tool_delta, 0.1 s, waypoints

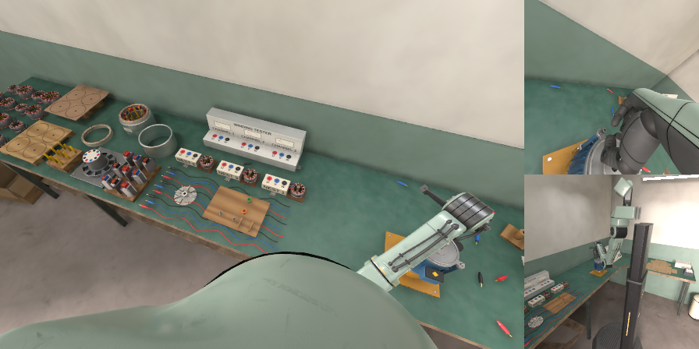R 574 697 301, 5 100 1, 93 -5 36, 8, tips 22 37 129, 23 76 131, 8 53 89, -14 48 79. Base. Head 19 54. Camera 923, 0 81 58, 100 0 0

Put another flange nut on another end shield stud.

R548425495500501489501t500500500i499500500m500500499r500500499 B500500500 E499500
